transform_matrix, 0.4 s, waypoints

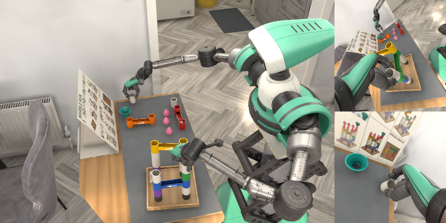R 606 -575 779, 0 0 -100, 94 -34 0, 27, tips 15 25 124, 24 66 125, 6 68 125, -9 40 60, -21 39 55. L 452 134 949, 0 -1 -100, -18 98 -1, 28, tips 14 -24 124, 24 -66 125, 7 -67 125, -10 -43 56, -22 -42 51. Base. Camera 647 967 1942, -12 -76 -64, -98 19 -4
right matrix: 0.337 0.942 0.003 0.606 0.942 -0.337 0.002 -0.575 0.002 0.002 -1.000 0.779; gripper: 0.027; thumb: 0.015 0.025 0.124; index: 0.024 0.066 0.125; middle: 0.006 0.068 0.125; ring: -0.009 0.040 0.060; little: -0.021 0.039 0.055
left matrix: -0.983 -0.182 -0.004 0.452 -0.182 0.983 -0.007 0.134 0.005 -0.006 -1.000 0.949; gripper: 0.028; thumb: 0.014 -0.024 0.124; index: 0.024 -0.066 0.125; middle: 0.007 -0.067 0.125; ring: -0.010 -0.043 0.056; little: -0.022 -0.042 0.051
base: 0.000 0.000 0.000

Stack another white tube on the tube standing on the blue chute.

right matrix: 0.336 0.942 0.004 0.604 0.942 -0.336 -0.003 -0.517 -0.002 0.005 -1.000 0.827; gripper: 0.012; thumb: 0.017 0.046 0.119; index: 0.022 0.056 0.122; middle: 0.006 0.060 0.122; ring: -0.009 0.041 0.057; little: -0.021 0.040 0.053
left matrix: -0.985 -0.173 0.003 0.452 -0.173 0.985 0.000 0.135 -0.003 -0.001 -1.000 0.949; gripper: 0.035; thumb: 0.014 -0.019 0.124; index: 0.024 -0.072 0.125; middle: 0.007 -0.072 0.125; little: -0.021 -0.041 0.052
base: 0.000 -0.001 0.001
